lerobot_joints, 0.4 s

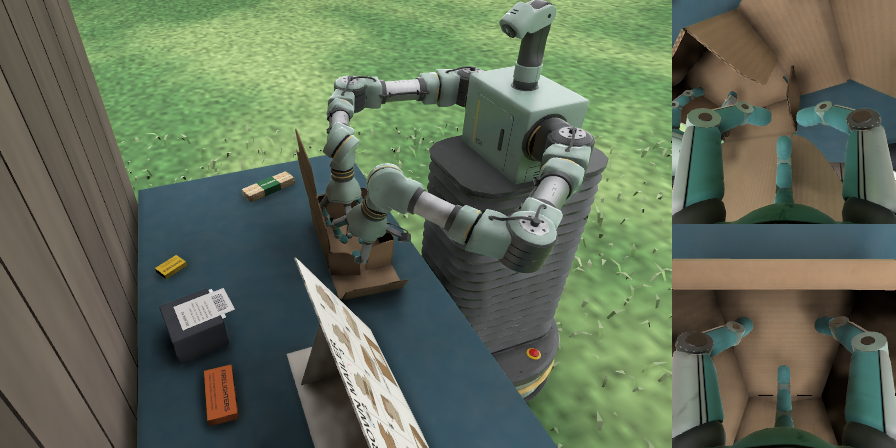R joints 92 15 -95 87 -118 99 76, 522 -17 30, 0 5 -100, -82 58 2, 78, tips 0 -48 147, 41 23 147, -40 23 147. L joints 87 44 -78 96 -112 91 107, 563 164 104, 18 -38 -91, 17 92 -35, 32, tips 0 24 133, 21 -12 133, -21 -12 132. Torso joints 251. Base. Camera 866 1004 853, -24 -76 -61, -95 32 -3
{"right_j1.pos": 92.5, "right_j2.pos": 15.2, "right_j3.pos": -95.2, "right_j4.pos": 87.0, "right_j5.pos": -117.5, "right_j6.pos": 99.4, "right_j7.pos": 76.3, "right_grip.pos": 55, "right_thumb_x.pos": 0.0, "right_thumb_y.pos": -47.8, "right_thumb_z.pos": 146.9, "right_index_x.pos": 41.1, "right_index_y.pos": 23.4, "right_index_z.pos": 146.7, "right_middle_x.pos": -40.4, "right_middle_y.pos": 23.2, "right_middle_z.pos": 146.6, "left_j1.pos": 87.5, "left_j2.pos": 44.0, "left_j3.pos": -77.7, "left_j4.pos": 96.1, "left_j5.pos": -112.2, "left_j6.pos": 91.1, "left_j7.pos": 106.6, "left_grip.pos": 23, "left_thumb_x.pos": 0.0, "left_thumb_y.pos": 24.0, "left_thumb_z.pos": 132.6, "left_index_x.pos": 20.9, "left_index_y.pos": -11.8, "left_index_z.pos": 132.9, "left_middle_x.pos": -21.0, "left_middle_y.pos": -11.7, "left_middle_z.pos": 132.5, "t1.pos": 251.2, "forward.pos": 0.0, "left.pos": 0.0, "turn_left.pos": 0.0}

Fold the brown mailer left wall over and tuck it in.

{"right_j1.pos": 91.6, "right_j2.pos": 12.6, "right_j3.pos": -98.3, "right_j4.pos": 84.5, "right_j5.pos": -119.0, "right_j6.pos": 100.1, "right_j7.pos": 76.1, "right_grip.pos": 55, "right_thumb_x.pos": 0.0, "right_thumb_y.pos": -47.5, "right_thumb_z.pos": 146.1, "right_index_x.pos": 40.9, "right_index_y.pos": 23.4, "right_index_z.pos": 146.8, "right_middle_x.pos": -40.6, "right_middle_y.pos": 23.2, "right_middle_z.pos": 146.7, "left_j1.pos": 81.6, "left_j2.pos": 45.0, "left_j3.pos": -75.1, "left_j4.pos": 96.9, "left_j5.pos": -111.5, "left_j6.pos": 84.4, "left_j7.pos": 107.2, "left_grip.pos": 28, "left_thumb_x.pos": 0.0, "left_thumb_y.pos": 27.8, "left_thumb_z.pos": 132.7, "left_index_x.pos": 23.9, "left_index_y.pos": -13.6, "left_index_z.pos": 133.0, "left_middle_x.pos": -24.1, "left_middle_y.pos": -13.7, "left_middle_z.pos": 132.5, "t1.pos": 251.1, "forward.pos": 0.0, "left.pos": 0.0, "turn_left.pos": 0.0}
